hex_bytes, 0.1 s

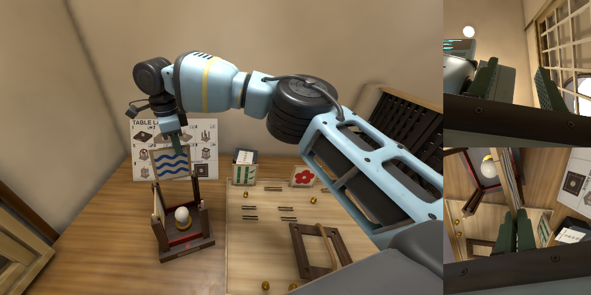R -130 287 404, 9 100 3, -32 0 95, 4. L -283 405 -73, -19 -88 44, -96 7 -26, 52. Base. Camera 1455, 0 57 82, 100 0 0

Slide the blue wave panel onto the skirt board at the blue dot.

7FE8048167FB7F77FBFFF80080080080080080087F800800800
